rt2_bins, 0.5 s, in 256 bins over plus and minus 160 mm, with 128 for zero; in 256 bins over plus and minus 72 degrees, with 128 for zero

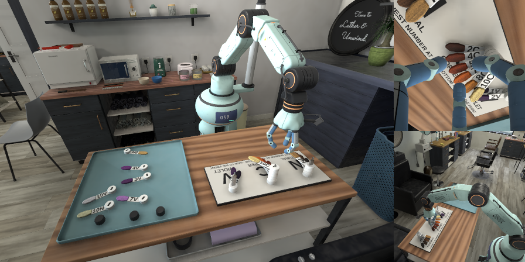R 608 23 137, 1 0 -100, 51 -86 1, 37, tips 0 -27 146, 23 13 146, -23 13 147. Base. Camera 1091 -395 567, -83 16 -53, 21 98 -3

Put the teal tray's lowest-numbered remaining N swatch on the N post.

0 85 42 126 128 128 91 188 128 128 128 128 128 128 128 128 128 128 128 128
